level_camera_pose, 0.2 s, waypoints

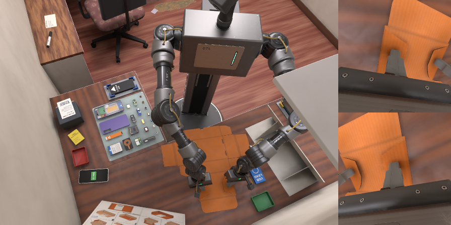R 214 1334 252, 28 94 -20, -95 26 -15, 0. L 352 1334 270, -21 94 -28, -95 -26 -16, 0. Base. Camera 1352, 3 89 46, 100 -3 0
R554833313528594480405526485000 L588834318479594472405474484000 B500500500

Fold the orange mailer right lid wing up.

R554835313528594480405526485001 L588835318479594472405474484000
